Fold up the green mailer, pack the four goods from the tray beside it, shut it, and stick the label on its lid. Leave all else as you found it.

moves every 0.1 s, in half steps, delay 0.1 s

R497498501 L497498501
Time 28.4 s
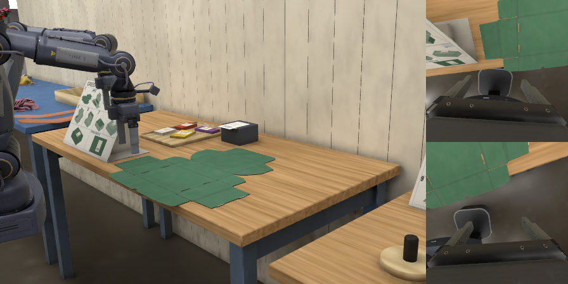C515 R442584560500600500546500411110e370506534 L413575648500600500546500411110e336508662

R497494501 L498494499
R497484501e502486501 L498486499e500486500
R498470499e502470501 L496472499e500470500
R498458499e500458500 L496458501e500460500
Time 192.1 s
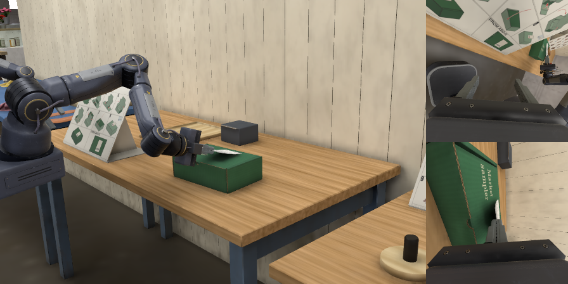C515 R499603605566534567524406524000e438539626 L350590689560571463560430463080e246514698

hold
R497500497
R497492497
hold
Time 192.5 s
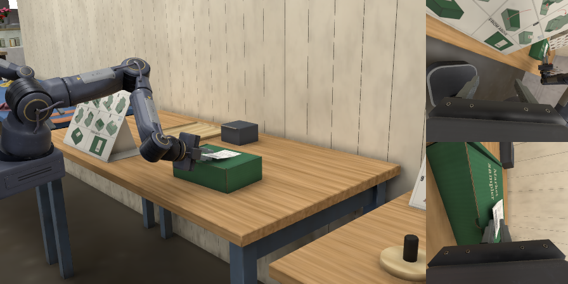C515 R499604604566534567523406524013e439540625 L350590689560571463560430463080e246513698

R500496500
R500496500
hold
hold
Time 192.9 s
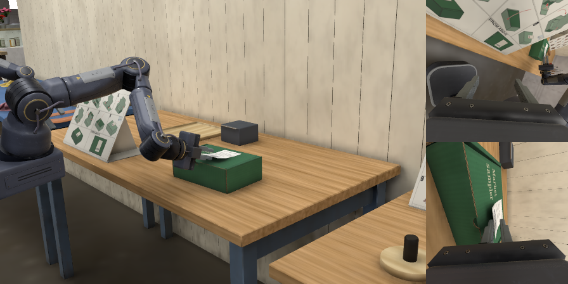C515 R499604604566534567523406524013e439540625 L350590689560571463560430463080e246514698

hold
R483492482499500502500
R468484469496500505500
R476478476488500511500
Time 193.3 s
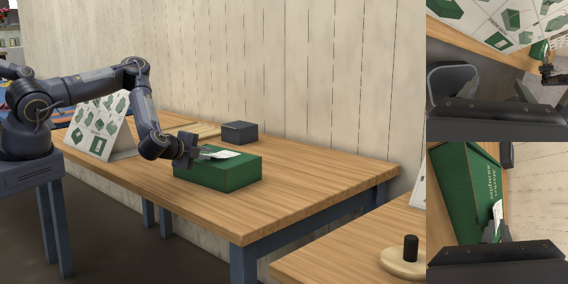C515 R495602601565536567525407526013e439539625 L350590689560571463560430463080e246514698

R495476496481500519487
R509476511478500524500
R517478518476500524500e460472540
R527484527476500524500e460484540
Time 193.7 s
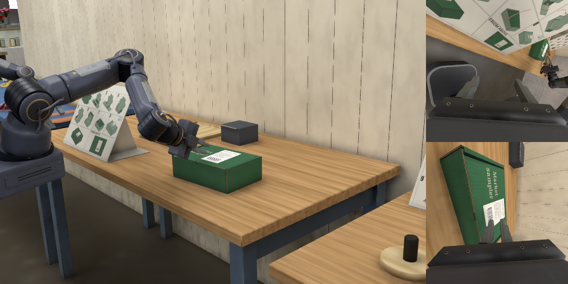C515 R497598602558556560539417539009e433532631 L350590689560571463560430463080e246514698

R537488537476500524500e463490537
R542490540474500523500e470494528
R539492537477500520500e479500521
R524494524486502512500
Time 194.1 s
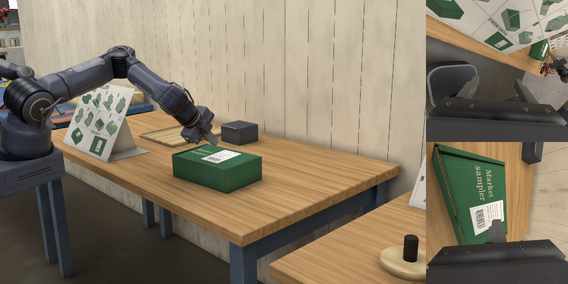C515 R505596610547575548552433553000e426531637 L350590689560571463560430463080e246513698

hold
hold
hold
R516518516
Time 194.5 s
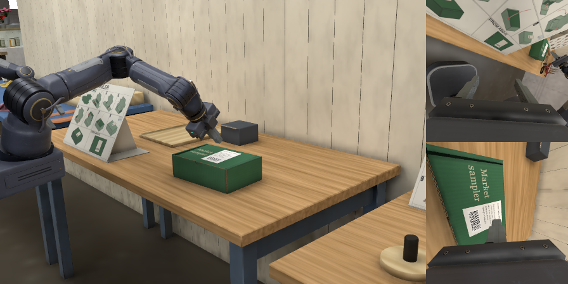C515 R506595612546576546554436554000e426531638 L350590689560571463560430463080e246513698

R533536534502498501500
R542546540
R539542535e511538499
R524534522
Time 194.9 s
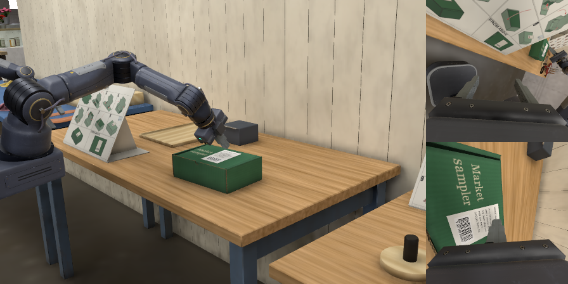C515 R514604619545576547553435555000e428537637 L350590689560571463560430463080e246513698

R508524507
R500512500
R497504497
R494492494
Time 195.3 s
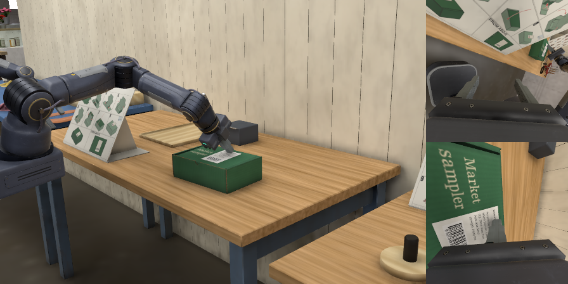C515 R515607621545576547553435554000e429539637 L350590689560571463560430463080e246513698

R487482488
R470484470
R457498457
R468514467e499508502
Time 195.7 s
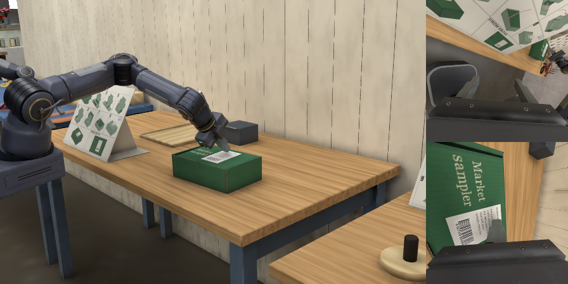C515 R510605615545576546553435554000e428536637 L350590689560571463560430463080e246513698

R489520488
R499516497
hold
R495492494
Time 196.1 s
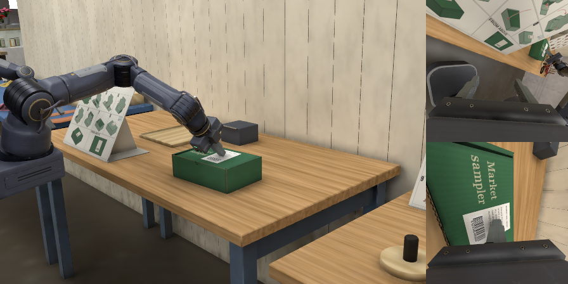C515 R508607614545576547553435554000e428538637 L350590689560571463560430463080e246514698

R489480488
R471482472
R458498460e500496500
R468514467e504512499
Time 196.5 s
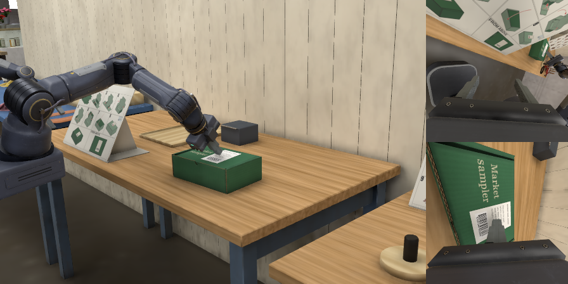C515 R503605608545576546553435554000e428536637 L350590689560571463560430463080e246513698

R490522486
R499518497
R500508500
hold
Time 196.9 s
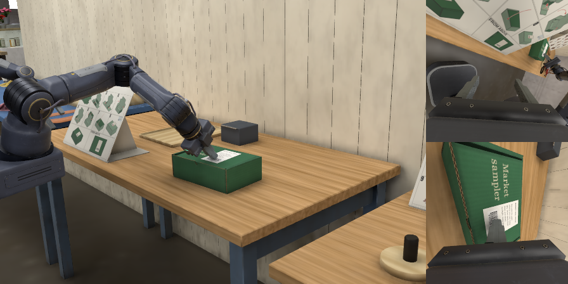C515 R502607607545576547553435554000e429538637 L350590689560571463560430463080e246513698

hold
R495472494499500502540
R490438491499500502540
R479420479500500500540e488454498
R468426467500500500540e488458498
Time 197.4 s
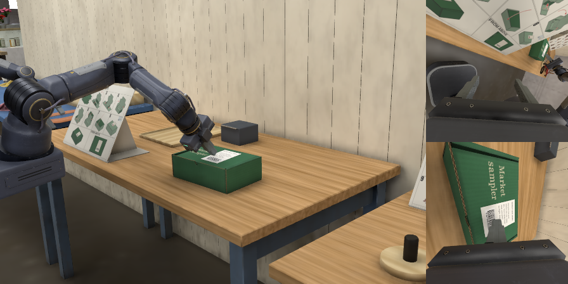C515 R500599606545576547553435554004e427531637 L350590689560571463560430463080e246513698

R463430459500500500540e492458493
R459432458500500500540e493458489
R457434457500500500539e497462484
R462440461
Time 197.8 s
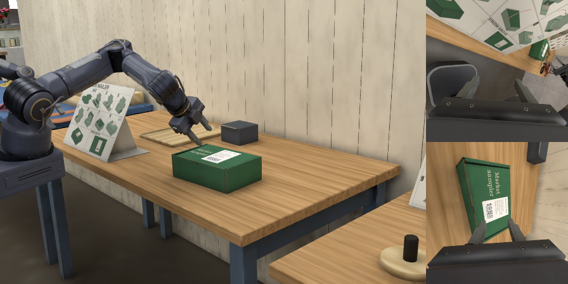C515 R492585597545576546554435554062e425522634 L350590689560571463560430463080e246514698

R477464474
R491486489
hold
hold
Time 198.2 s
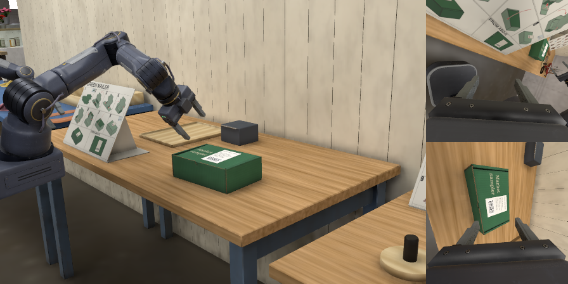C515 R488578593545576546553435554079e425519633 L350590689560571463560430463080e246514698

hold
hold
hold
hold
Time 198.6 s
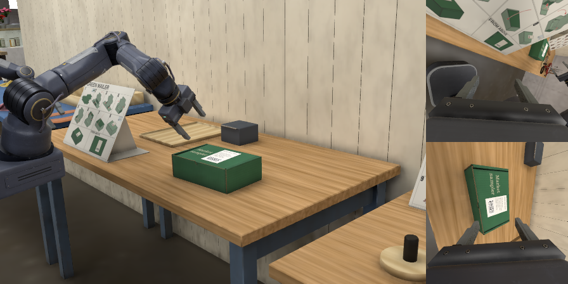C515 R488578593545576546553435554079e425519633 L350590689560571463560430463080e246513698

hold
hold
hold
hold
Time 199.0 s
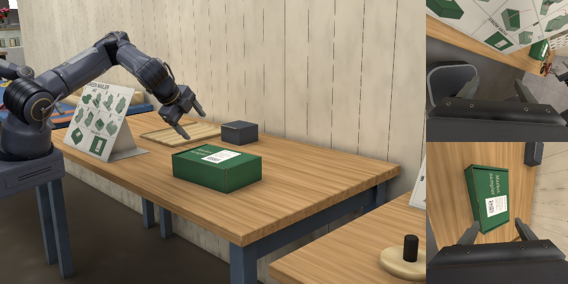C515 R488578593545576546553435554079e425519633 L350590689560571463560430463080e246513698

done
